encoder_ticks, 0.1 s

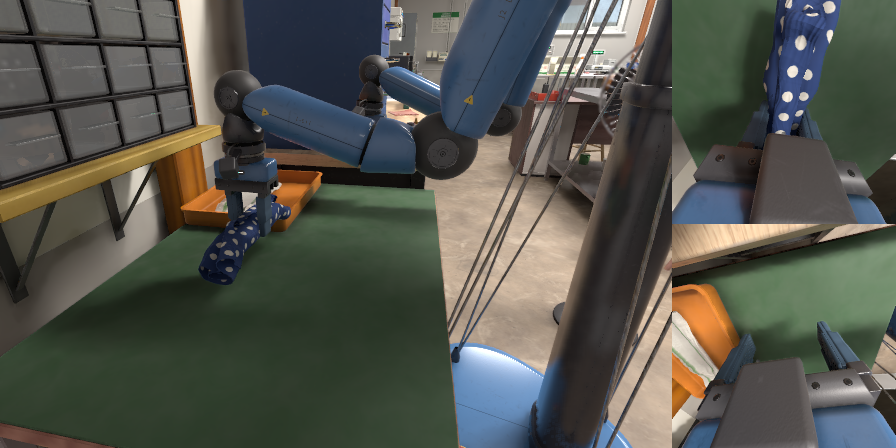R joints -10 4 110 1 -108 86, 464 -146 870, 10 3 -99, -96 -25 -10, 90. L joints 12 12 97 0 -108 -90, 495 309 849, 1 1 -100, -98 -21 -1, 41. Torso joints 691. Base. Camera 88 802 1129, 40 -82 -41, -90 -43 -1
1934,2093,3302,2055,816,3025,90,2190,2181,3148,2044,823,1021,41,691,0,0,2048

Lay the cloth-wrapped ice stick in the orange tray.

1934,2093,3302,2055,816,3025,90,2110,2204,3120,2045,831,1106,28,691,0,0,2048
